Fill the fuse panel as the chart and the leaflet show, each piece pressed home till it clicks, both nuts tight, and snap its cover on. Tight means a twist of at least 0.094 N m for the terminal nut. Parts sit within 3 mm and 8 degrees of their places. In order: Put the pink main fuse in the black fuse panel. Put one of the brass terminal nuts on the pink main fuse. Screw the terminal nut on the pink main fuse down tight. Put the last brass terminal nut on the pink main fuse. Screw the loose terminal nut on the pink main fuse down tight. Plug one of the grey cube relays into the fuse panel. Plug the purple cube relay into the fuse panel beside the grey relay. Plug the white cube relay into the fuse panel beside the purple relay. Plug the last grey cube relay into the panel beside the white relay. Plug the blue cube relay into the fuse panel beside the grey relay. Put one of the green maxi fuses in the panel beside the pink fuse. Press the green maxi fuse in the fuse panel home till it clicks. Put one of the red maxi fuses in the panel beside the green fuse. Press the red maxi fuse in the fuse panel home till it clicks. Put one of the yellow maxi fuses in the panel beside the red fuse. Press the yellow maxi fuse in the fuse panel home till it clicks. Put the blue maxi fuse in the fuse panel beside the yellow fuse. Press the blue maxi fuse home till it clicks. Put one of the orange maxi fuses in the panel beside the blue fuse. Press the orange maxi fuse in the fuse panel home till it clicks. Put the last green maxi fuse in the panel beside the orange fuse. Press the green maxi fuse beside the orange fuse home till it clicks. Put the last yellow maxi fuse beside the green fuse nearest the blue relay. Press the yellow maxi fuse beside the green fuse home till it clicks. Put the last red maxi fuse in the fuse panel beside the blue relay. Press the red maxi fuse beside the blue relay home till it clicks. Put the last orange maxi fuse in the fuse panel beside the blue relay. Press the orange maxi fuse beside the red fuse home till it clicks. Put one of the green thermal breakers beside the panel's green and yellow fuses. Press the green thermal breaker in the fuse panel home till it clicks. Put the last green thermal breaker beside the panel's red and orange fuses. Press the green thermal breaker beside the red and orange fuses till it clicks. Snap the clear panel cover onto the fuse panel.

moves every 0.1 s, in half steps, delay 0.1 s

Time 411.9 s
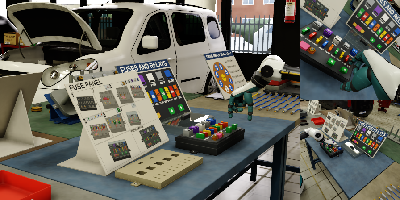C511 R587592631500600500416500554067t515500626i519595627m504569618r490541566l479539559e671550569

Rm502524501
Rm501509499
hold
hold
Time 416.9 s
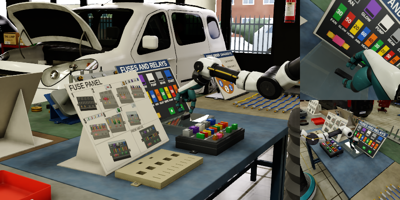C511 R539599681500600500416500554028t515525624i524568625m506568625r490541566l478540559e611557608

R501530496500498500500t500504500i500495500m500495500
R501522498t500504500i500495500m500495500
Rt500504500i500495500m500495500
Rt500505500i500495500m500495500
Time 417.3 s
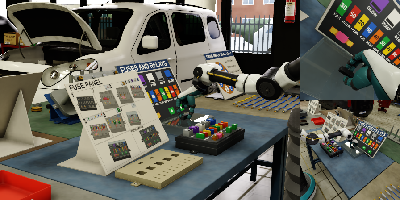C511 R538605681500600500415500553018t515529625i524562625m506562625r490541566l478539559e610557607

Rt500506500i500495500m500495500
Rt500507500i500499500m500499500
Rt500508499
Rt500509499
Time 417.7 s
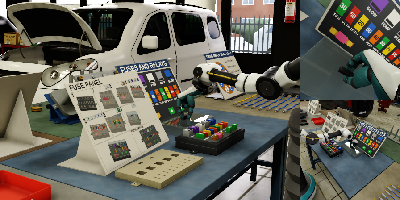C511 R538605681500600500415500553013t515531625i524559626m507559626r490541566l478539559e610557607

Rt500510499
Rt500510497i499495499m500495498
Rt502520493i498490497m499490496r500500498l501501498
Rt503529487i497485494m499485493r500500497
Rt503531486i498485494r500500497l501501497
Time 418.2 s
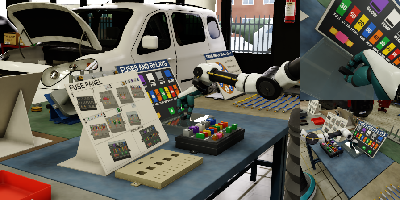C511 R539605681500600500415500553008t515535625i523558626m507558625r490541564l479539558e610557607

R503490497i498485494m499485493r500500497
R503468495r500500497l500500498
R501438498r500500497l500500498
R501412498m498485492r500500497l500500498
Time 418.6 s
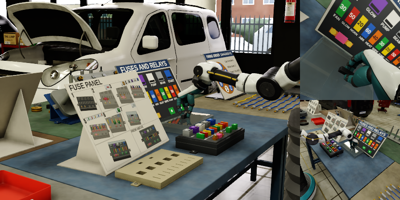C511 R538600681500600500415500553008t515535625i524558625m508559626r490541561l479540555e611557608

R509408481
R519424451r500501497l500501498
R529448423
R535472404
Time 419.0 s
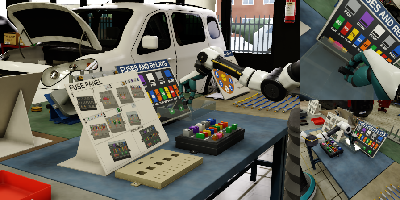C511 R542585673500600501415500553008t515535625i524558625m508558626r490541557l478541552e619561609

R538488395t504531486r500501499l500501498
R538496395
R537498393
R538498395498502499500
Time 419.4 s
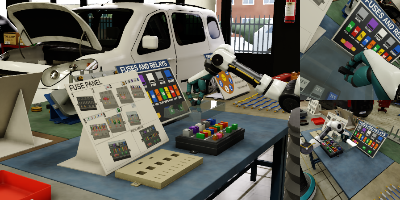C511 R549584653500600501415499553008t515535625i524558625m508558626r490542556l478542551e633570605

R537498393
R536498394
R535504400
R530514412
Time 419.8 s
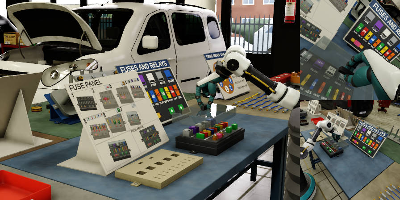C511 R557585632500600501416499554008t515535625i524558625m508558626r490542556l478542551e642578597

R523522437
R512532463
R504530486
hold
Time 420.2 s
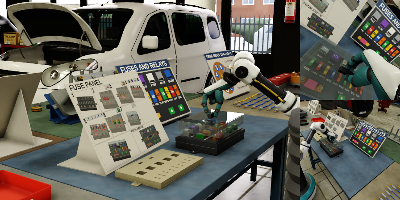C511 R560591624500600500416500554008t515535625i524558625m508558626r490542556l478542551e645584589

hold
R499496496
hold
Rt505531486m497484492r499501499
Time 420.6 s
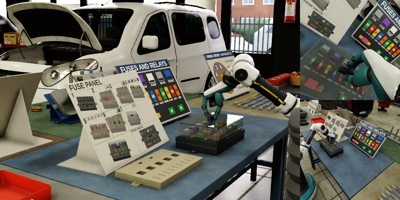C511 R560591624500600500416500554008t515535625i524558625m508558626r490542556l478542551e645584588

R499498496504502499500
R497500497506506498500
R498502494506506498500
R499504496m501486493
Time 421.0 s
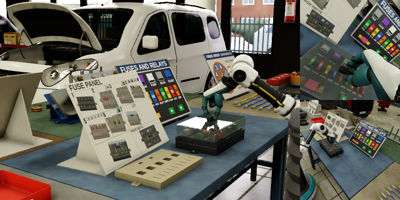C511 R559592623501600503417499556008t516535625i524558626m505557625r490543556l478542551e642586584

R501506498
R499506498
R501504498
R499508496
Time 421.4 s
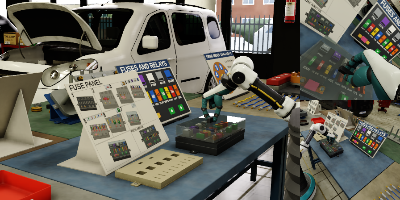C511 R559593624501600503418499557008t516535625i524558626m508558626r490543556l478542551e642586584

R499508496500500500500
hold
hold
R499506498t503530487m497485492
R499502498
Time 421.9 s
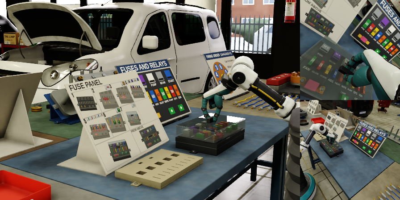C511 R559593623501600503418499557008t516535625i524558626m508558626r490543556l478542551e643586584

R501502496500496500500
R503502495500494500500
hold
R503504497
